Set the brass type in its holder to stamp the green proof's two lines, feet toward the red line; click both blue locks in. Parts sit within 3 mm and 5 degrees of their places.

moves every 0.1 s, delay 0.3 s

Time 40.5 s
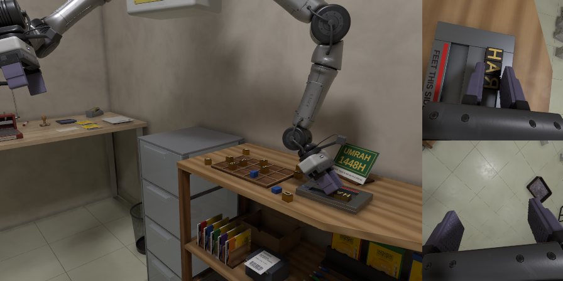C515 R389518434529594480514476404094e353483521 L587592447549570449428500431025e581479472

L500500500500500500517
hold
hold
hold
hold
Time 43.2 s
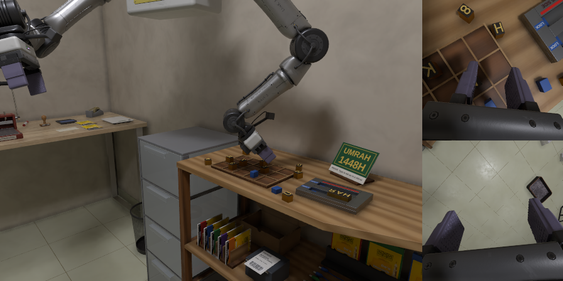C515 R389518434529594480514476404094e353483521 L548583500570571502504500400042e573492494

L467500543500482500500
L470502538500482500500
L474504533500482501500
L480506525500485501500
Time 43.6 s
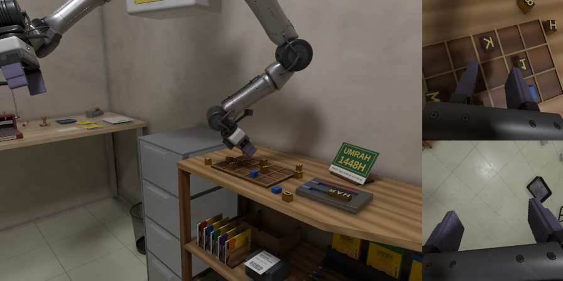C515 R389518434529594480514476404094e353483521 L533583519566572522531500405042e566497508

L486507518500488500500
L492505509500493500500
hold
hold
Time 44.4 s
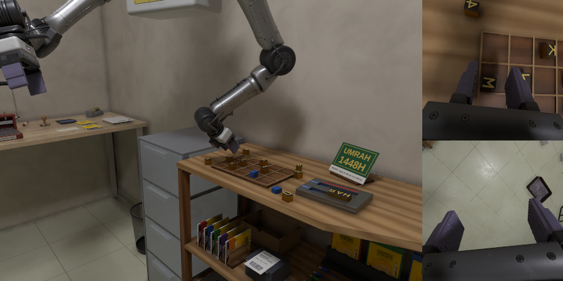C515 R389518434529594480514476404094e353483521 L520586535556572541559500420042e557500521

L499512500
hold
hold
L500500500
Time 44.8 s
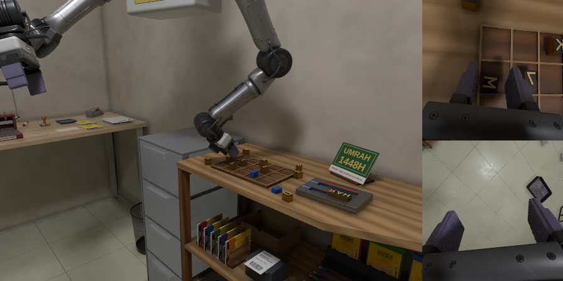C515 R389518434529594480514476404094e353483521 L519592535556572540558500419042e553503520

hold
L500500500500500500460
L500500500500500500460
L500500500500500500460
hold
L500500500500500500467
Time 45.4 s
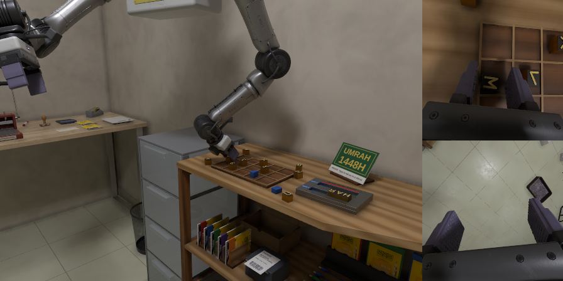C515 R389518434529594480514476404094e353483521 L519593535556572540558500419042e552503520

hold
hold
hold
hold
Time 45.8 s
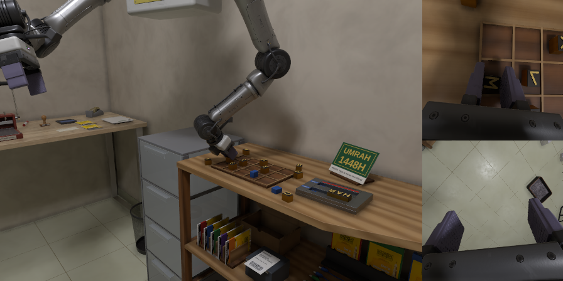C515 R389518434529594480514476404094e353483521 L519593535556572540558500419025e552503520

hold
L500493500
L501485499500501500500
L506478493500505500500
L512474486500510500500
L519480477500515500500
L524490470500517499500
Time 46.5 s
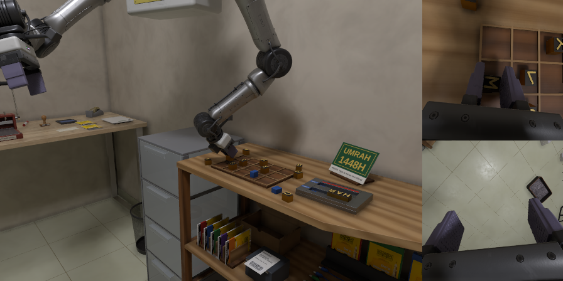C515 R389518434529594480514476404094e353483521 L519590535556572540558500418025e554502520

L528497463500518499500
L531499460500518500500
L533500458500518500500
L533500458500519500500
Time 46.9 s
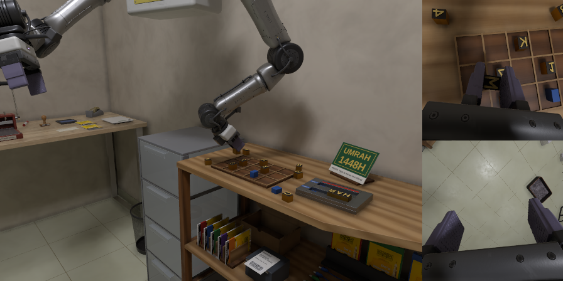C515 R389518434529594480514476404094e353483521 L527582526563572528540500408025e563499513

L532500458500519500500
L532500458500518500500
L532499458500518500500
L532499458500518500500
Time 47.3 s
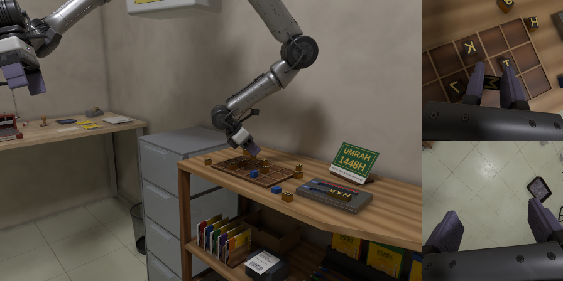C515 R389518434529594480514475404094e353483521 L541582508569572509513500401025e571494500

L531500459500518500500
L531500459499518500500e511482472
L531500459499518500500
L531499458500518500500
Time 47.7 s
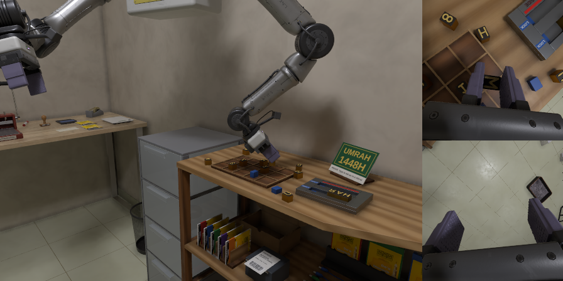C515 R389518434529594480514475404094e353483521 L555582490568572490486500401025e577487487

L531499458500518500500
L530500459500518500500
L527502464500519500500
L522504469500518500500
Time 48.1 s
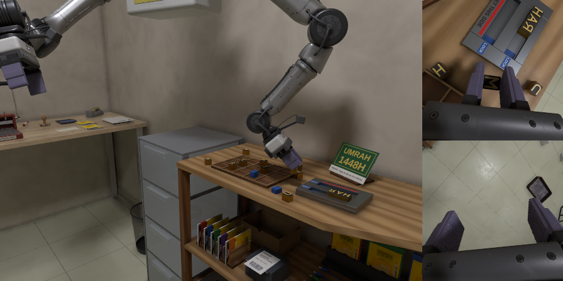C515 R389518434529594480514475404094e353483521 L568582472563572472460500409025e582479476

L517507477500515500500
L512508483500511500500
L506506493500506500500
L501502498500502500500
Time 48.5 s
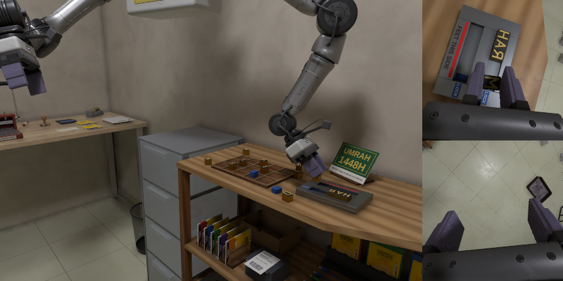C515 R389518434529594480514476404094e353483521 L580583456553572456436500423025e584473470

hold
hold
hold
L500507501
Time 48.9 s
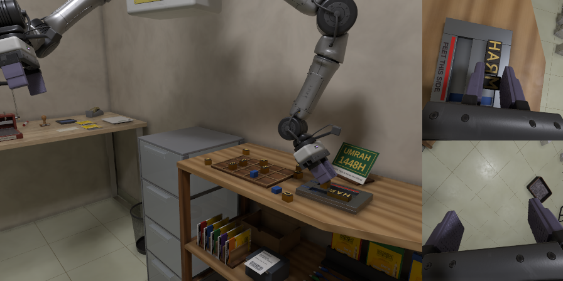C515 R389518434529594480514476404094e353483521 L583585451548572450428500431025e584473469

L501513501
L500514501
L500511500
L501508499
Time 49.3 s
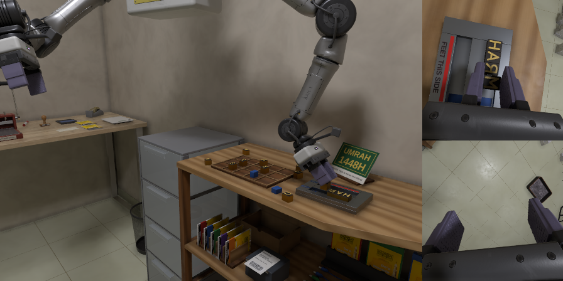C515 R389518434529594480514476404094e353483521 L583587451548572450428500430025e583474470

L502505498
L502502498
hold
hold
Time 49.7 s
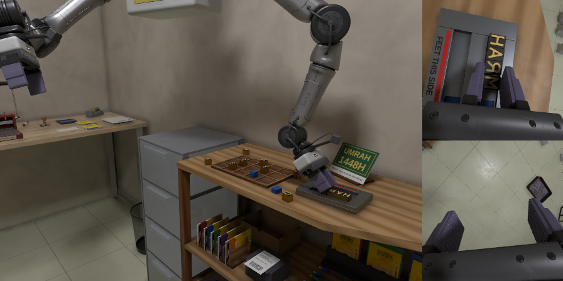C515 R389518434529594480514476404094e353483521 L583592451548572450428500430025e581479472

L500500500500500500517
hold
hold
hold
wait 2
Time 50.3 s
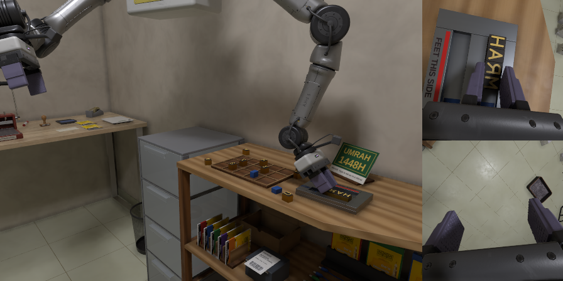C515 R389518434529594480514476404094e353483521 L584592451548572450428500430027e581479472

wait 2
L500492500
L500484500500501500500
L499481499500505500500
L496483499500511500500
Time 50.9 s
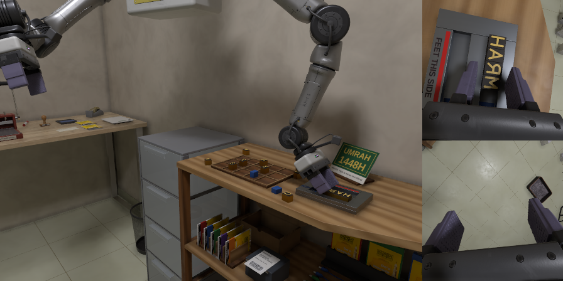C515 R389518434529594480514476404094e353483521 L584592451548572450428500430042e581479472

L492488499500515500500
L491493498500518500500
L489498499500519500500
L488500499500519500500
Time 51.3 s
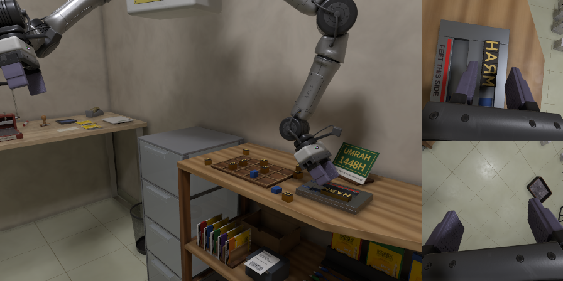C515 R389518434529594480514476404094e353483521 L583585451544572447423500436042e584473469

L486500499500519500500
L487500498499520500500
L487500499499520500500
L487500499500519500500
